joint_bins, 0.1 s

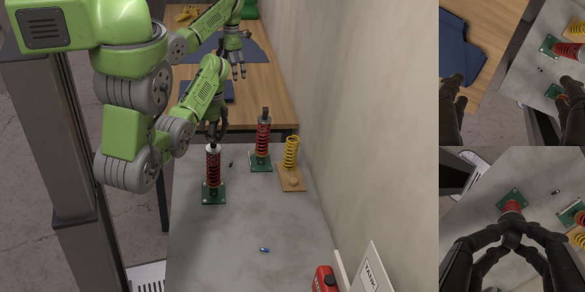R joints -54 -23 86 39 46 -128 63, 320 134 275, 0 -1 -100, 79 61 -1, 3, tips 19 -9 146, 18 10 147, -18 9 146, -18 -9 146. L joints 32 -7 90 25 126 140 -163, 465 440 359, 0 0 -100, 23 -97 0, 126, tips 18 74 147, 18 -74 147, -18 -74 147, -18 74 147. Torso joints 830. Base. Camera 71 -832 1038, 21 75 -63, 96 -26 1

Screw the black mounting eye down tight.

128 127 129 129 129 127 170 0 128 129 127 128 126 127 128 126 127 128 130 127 128 128 129 128 128 129 128 255 128 128 128 128 128 128 128 128 128 128 128 128 127 128 128 128
